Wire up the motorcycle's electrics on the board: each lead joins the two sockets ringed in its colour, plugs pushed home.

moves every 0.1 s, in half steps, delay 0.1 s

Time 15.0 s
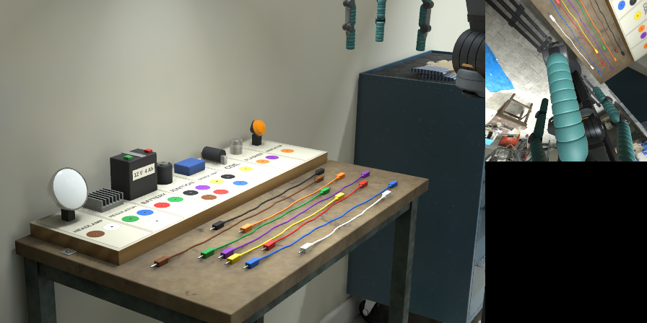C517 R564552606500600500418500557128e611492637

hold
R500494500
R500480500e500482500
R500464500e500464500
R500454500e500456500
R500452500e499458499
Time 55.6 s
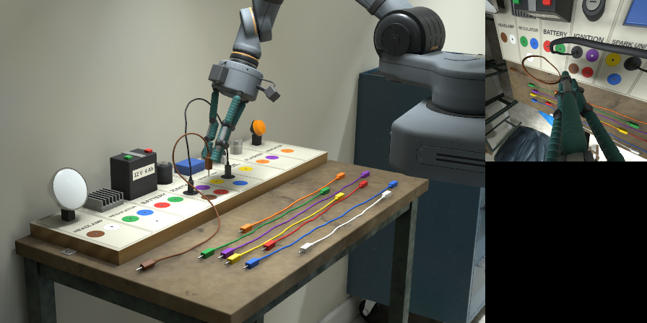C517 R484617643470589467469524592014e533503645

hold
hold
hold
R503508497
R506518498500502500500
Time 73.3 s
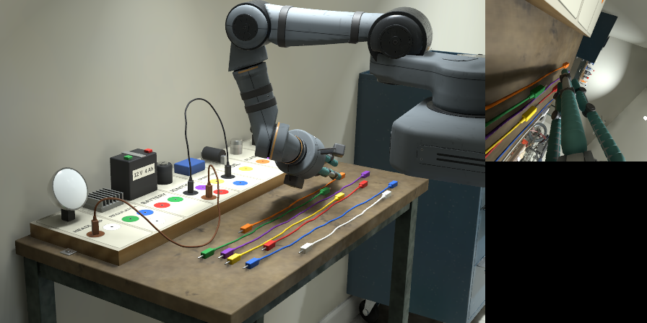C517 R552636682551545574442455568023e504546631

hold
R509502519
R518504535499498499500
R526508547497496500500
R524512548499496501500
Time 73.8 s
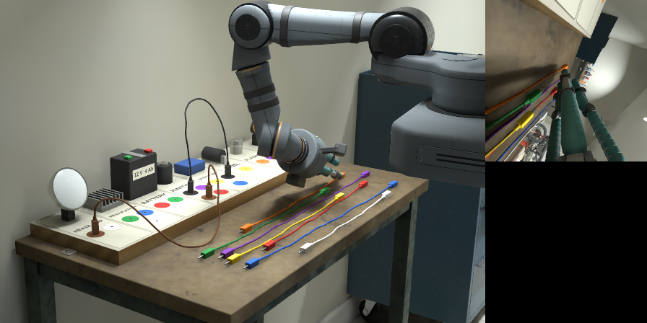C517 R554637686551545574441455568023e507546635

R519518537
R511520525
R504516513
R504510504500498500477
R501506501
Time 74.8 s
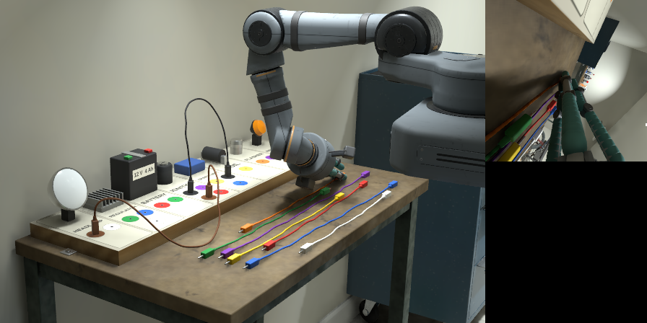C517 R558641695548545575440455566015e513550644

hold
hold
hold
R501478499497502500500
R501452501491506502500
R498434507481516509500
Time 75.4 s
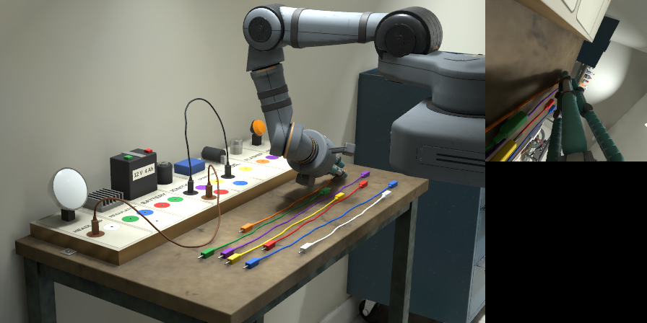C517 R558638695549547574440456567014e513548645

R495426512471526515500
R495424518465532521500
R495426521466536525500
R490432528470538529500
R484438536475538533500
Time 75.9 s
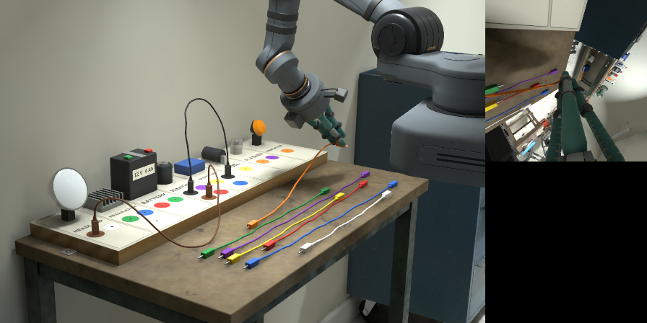C517 R558619699553572544468469590014e529513652

R475456544478538536500
R468478548481538539500
R465490550485538543500
R466494549489536545500
R469494544490534546500
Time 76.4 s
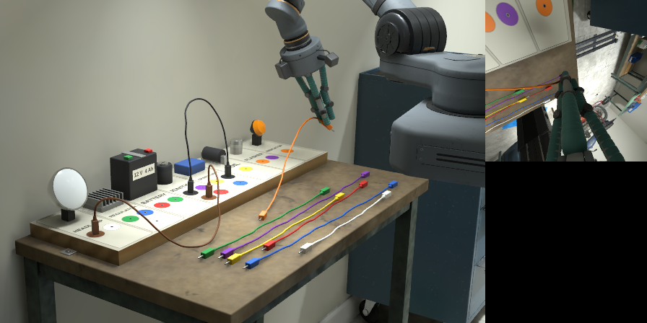C517 R551610711534593513510483598014e547505660

R474494540493532549500
R478496536494530551500
R480498534496530552500
R481500530496528552500
R481502530497526554500
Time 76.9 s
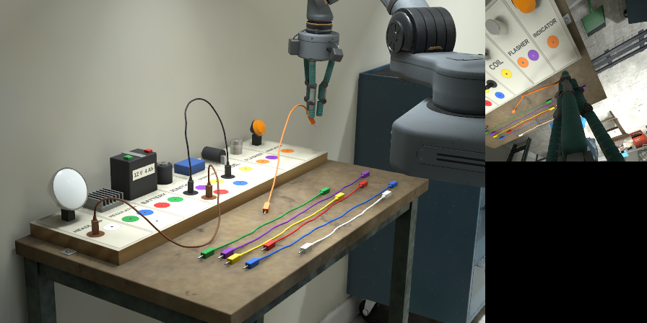C517 R544609721493600503541500591014e563506669

R478506533498524555500
R472512538498520552500
R461524540499512535500
R454536538501506516500
R465542523
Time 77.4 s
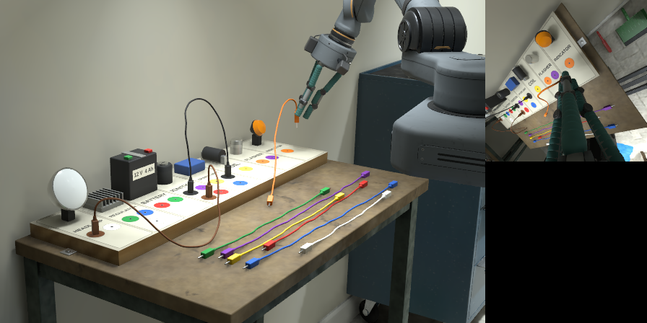C517 R537612730456590505551520583014e577512677

R483538507
R496522501
hold
hold
hold
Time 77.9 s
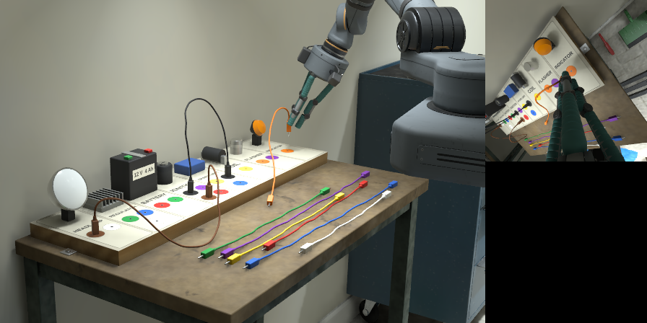C517 R534618733455589507552520583014e575519680

hold
hold
R500510497500500503500
R499520496501500504500
R499524499501500504500
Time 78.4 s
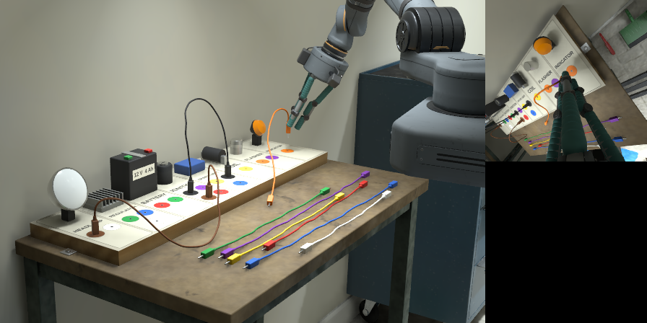C517 R533620732454589506551520583014e575519681

R500524500
R500528500
R500532500
R500524500
R500514500
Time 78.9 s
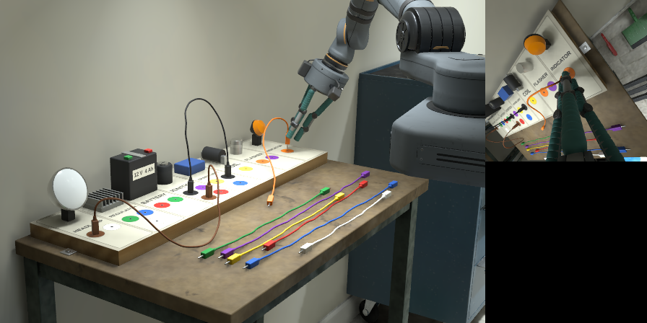C517 R533627732453588506551521583014e575524682

R500512500
R500512500
R500510500
hold
hold
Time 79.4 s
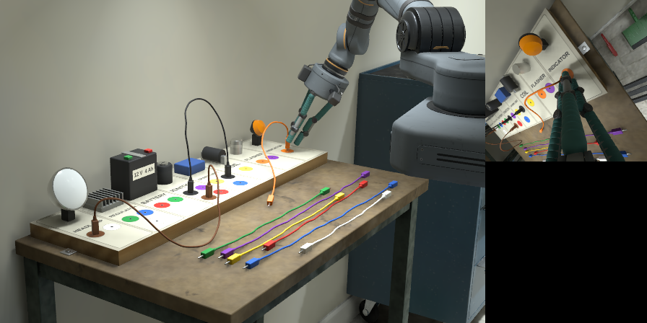C517 R533630732453588507551521583014e575526683

hold
R500508500
R500512500
R500518500
R500522500
R499524501
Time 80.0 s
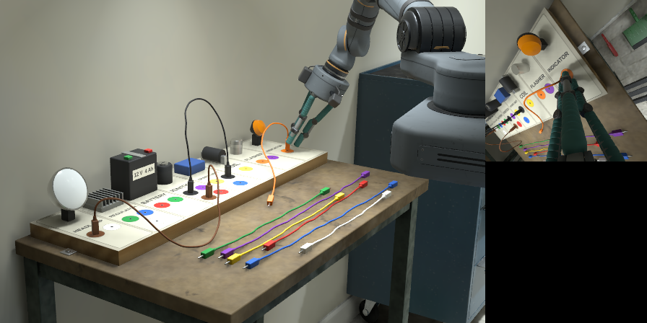C517 R533631732452588507551521583014e575527684

R499522501
hold
R500520500
R500510500
R500500500499500496510
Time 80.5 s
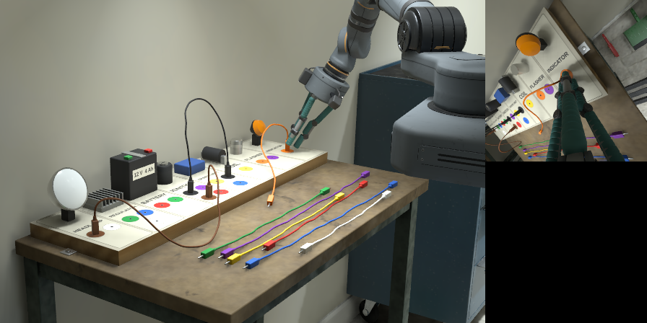C517 R533631732452587507551521583014e576529684

R500500500499500496508
hold
hold
hold
hold
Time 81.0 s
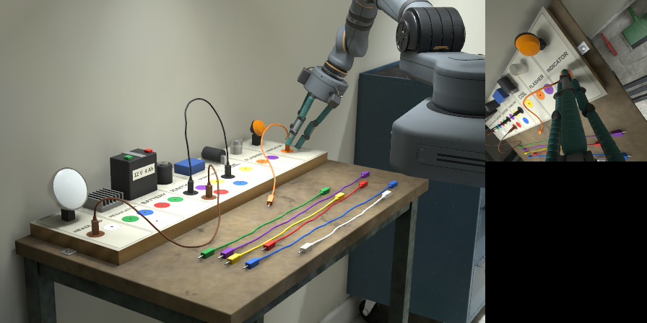C517 R533631732454588507551521583023e575528684

R506478500
R511454498
R520428498
R523412496
R524406497
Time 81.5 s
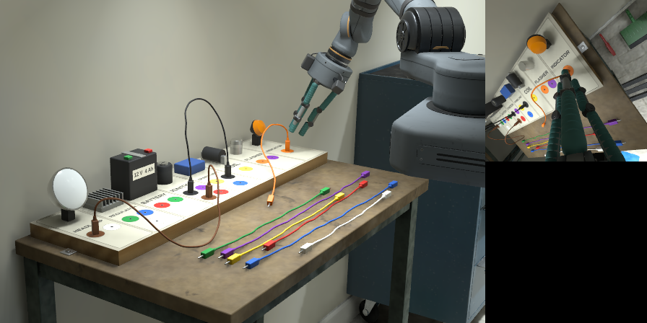C517 R536620732454588507551520583022e577521681

R523408496
R521416497
R519426497
R513442499
R507460499
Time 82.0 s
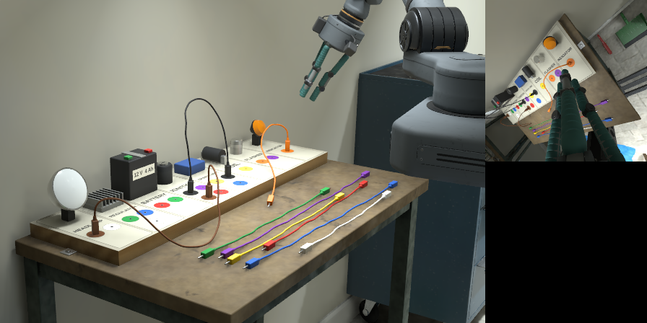C517 R542597731454588507552520583022e582506674

R504480499
R501494499
hold
hold
R497502497500498500500
R487504485496494501500
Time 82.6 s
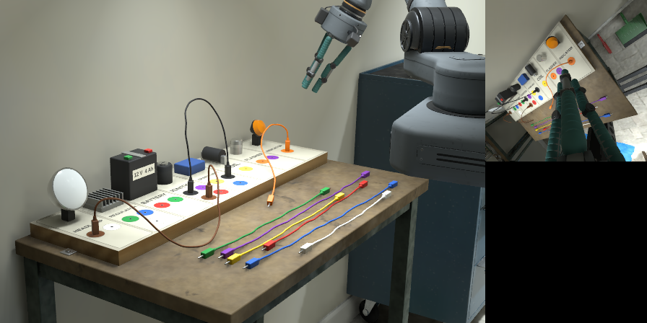C517 R543594731454588507551521583023e583504673

R471512462487486501500
R454520436480476499500
R443522412473468497500
R438522389466462495500
R444520374462460494500
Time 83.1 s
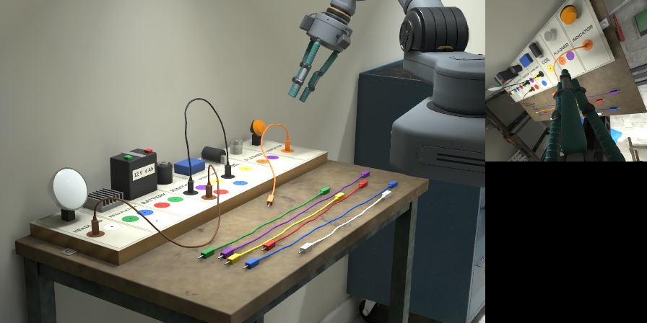C517 R532598715456588482534535587022e577508675

R451514370459462491500
R461508372458464489500
R467502379458466486500
R475496394463472485500
R480492411468478485500
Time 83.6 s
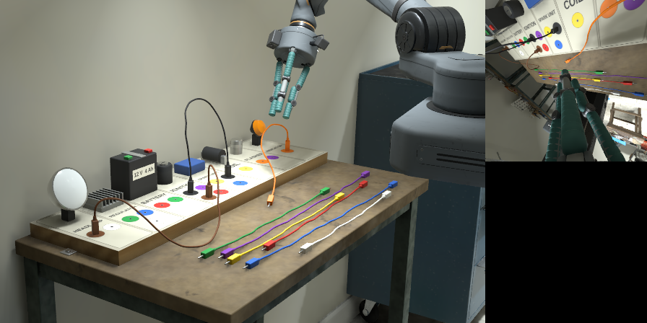C517 R521600682477577440511563577022e561520676

R486492430474484489500
R490494453482490492500
R494496476490494495500
hold
hold
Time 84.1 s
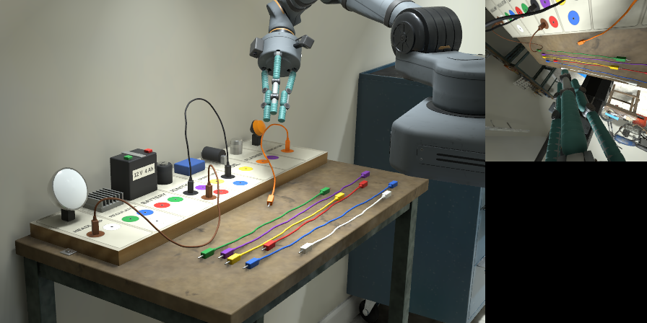C517 R517599668490567426509574566022e551527675

hold
hold
R502518509
R503540516
R503562519
R503574516
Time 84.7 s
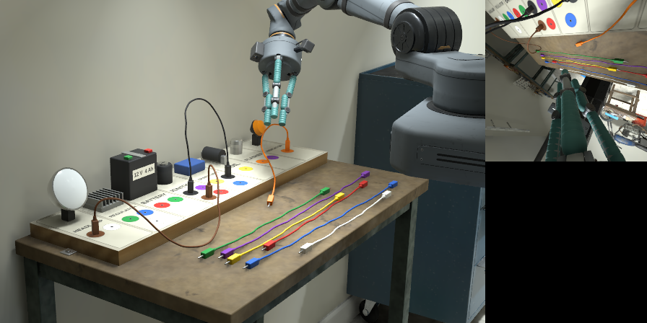C517 R518602670490567426509574566022e551532676

R501574504501502501500
R499566496
R498550491
R498536491
R499518496
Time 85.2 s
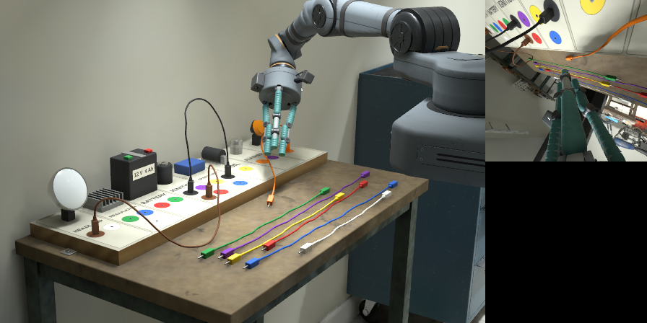C517 R518620670490567426509575566022e550546678

R500506497
hold
hold
R497512484501502499500
R496526466503504500500
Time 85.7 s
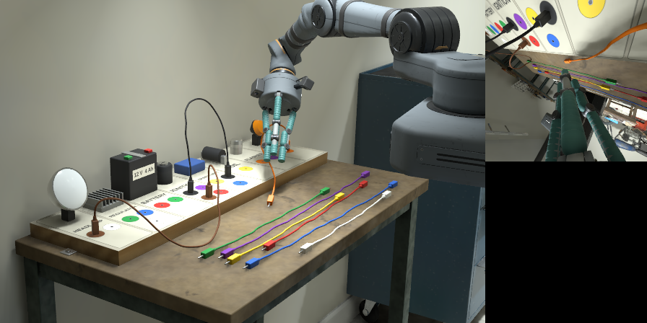C517 R518623670489567427509574566022e550546678

R496536453504506499500
R496542450504508499500
R494546454504506499500
R495546464
R496540474503502500500
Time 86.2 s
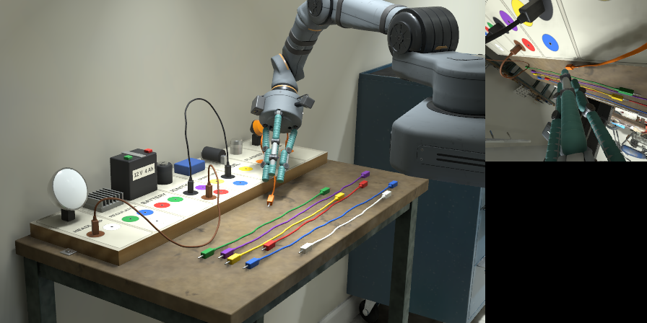C517 R517632658486569429513572568022e547539675

R498534483
R500522492
R499512496500500500477
R499506499
hold
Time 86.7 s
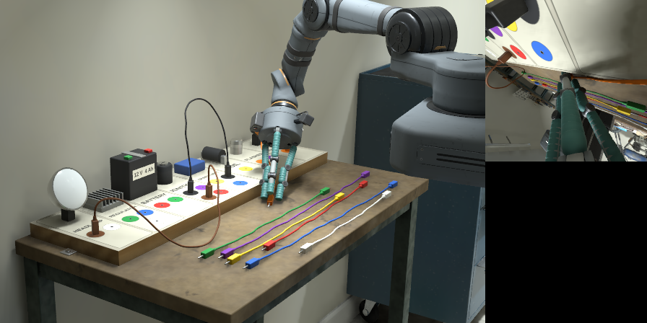C517 R516640654485570430514572568022e545542675

hold
hold
hold
hold
hold
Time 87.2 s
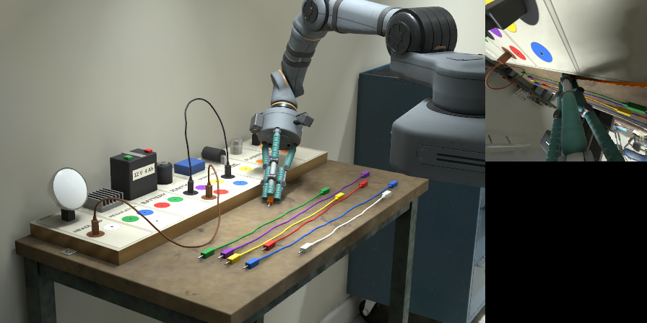C517 R516641654485570430514572568014e545543675

hold
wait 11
R501476501501500499500
R504450504506500498500
R513428512519502494500
R521418521532504490500
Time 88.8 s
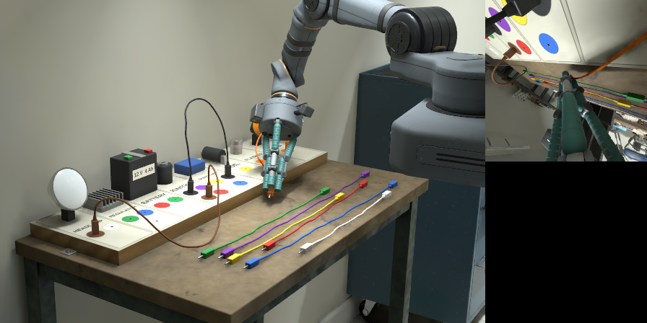C517 R517634655486573433515569571014e545536674

R531416534543506485500
R537424542548506481500
R541440552552508480500
R545454559554508479500
R544468565554506479500
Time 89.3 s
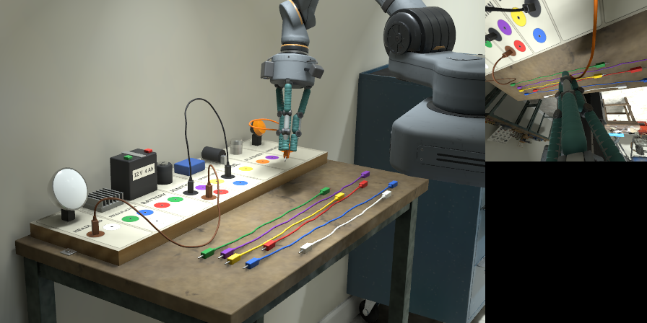C517 R526614665494595471528530591014e551501658

R536478570555506480500
R517488576555508480500
R497494578555510480500
R473500572555508480500
R454502565553506482500
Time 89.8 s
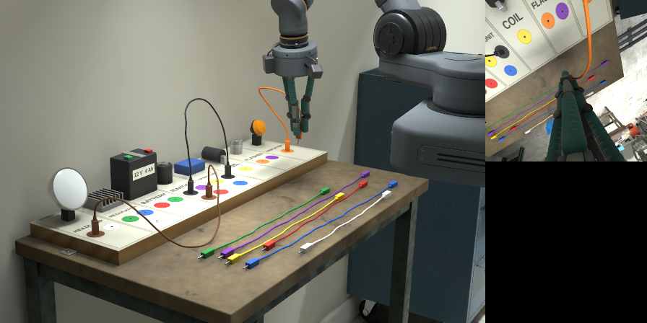C517 R532610684510598518536479591014e548491644

R435504569549506486500
R422510578540506488500
R428522572526504493500
R443534559
R465538536
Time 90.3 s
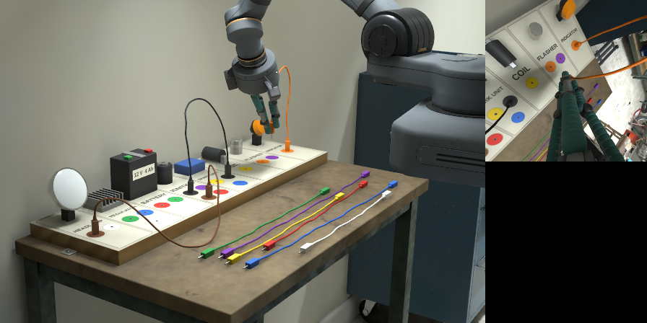C517 R515614701522586547536448578014e527503642

R486538518
R497524505
R499510501
hold
hold
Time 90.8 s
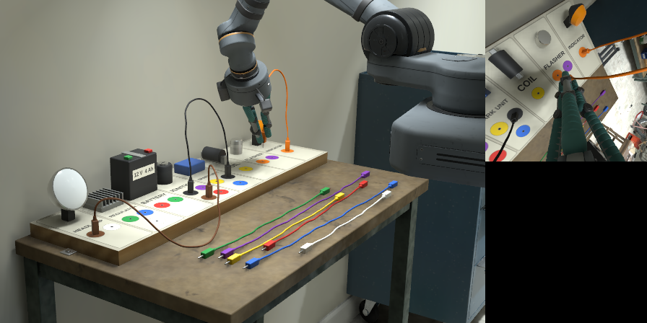C517 R512620705521585548536448577014e523511645

hold
hold
R500510500500500497500
R500518500502500496500
R499524499
R497524500
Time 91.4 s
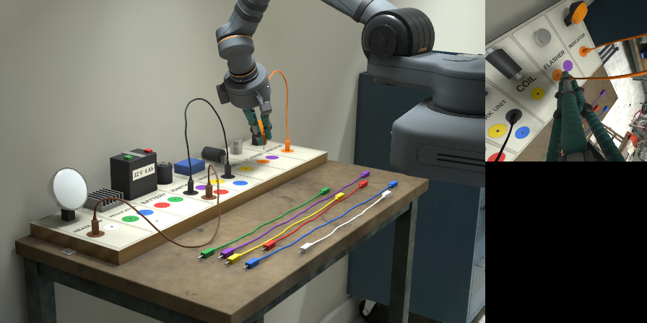C517 R512622705523585548535447577014e522513645

R500526500
R500526500
R500520500
R500512500
R500510500
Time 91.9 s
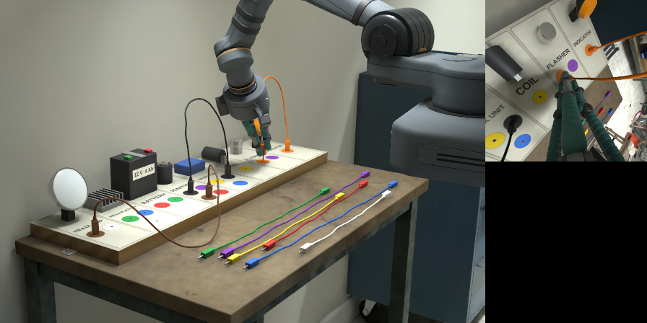C517 R512629705523584548535446577014e520518647

R500512500
hold
R501506499
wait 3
R501510499
R501512499
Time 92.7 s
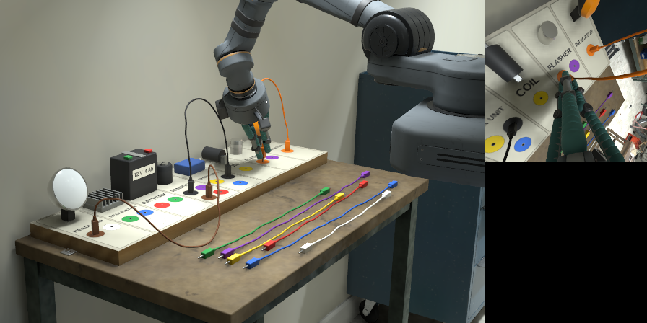C517 R512630705523584549535446576014e519520647

R501512499
hold
R501504499
R501502499497500500510
R501502499497500500506
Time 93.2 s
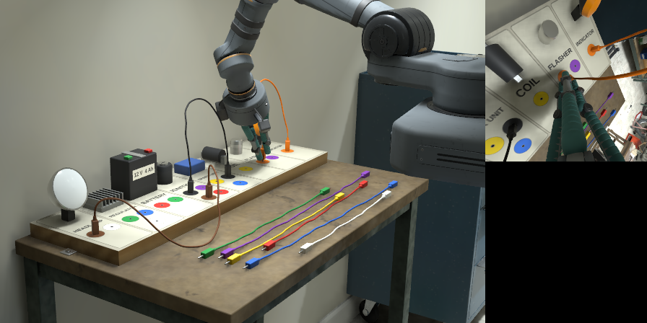C517 R512631705523584549535446576014e519520647

hold
hold
R500498500
hold
R500498500
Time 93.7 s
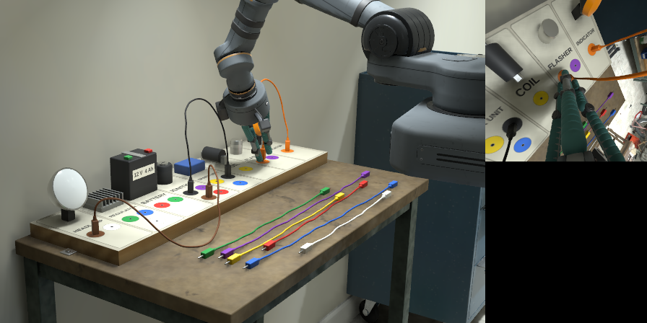C517 R512631705523585548535447577020e519520647

R501490501
R503482503
R502482506
R504486507500500500480
hold
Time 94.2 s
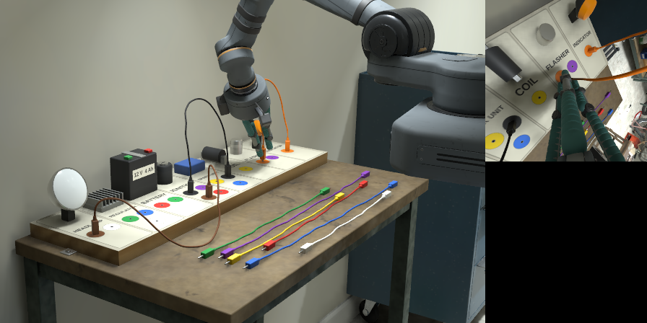C517 R512628706523585548535447577020e520518647

R501500501
hold
hold
hold
R500502500
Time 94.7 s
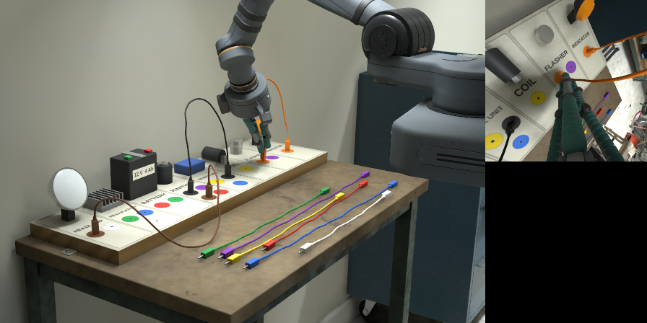C517 R512627706523585548535447577008e521517647

R500510500
R500518500
R500526500
R500530500
R501530501
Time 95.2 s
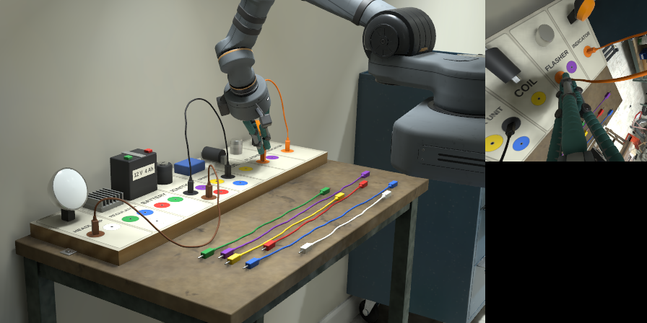C517 R512629706523584549535446576008e520519647

R501526501
hold
R503524500
R504512502
R504498502
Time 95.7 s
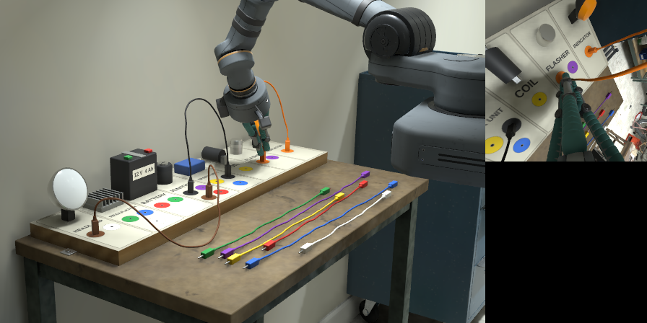C517 R512629706523584550535445576008e520520647

R504496502
hold
hold
R503496500501500499515
R501496501
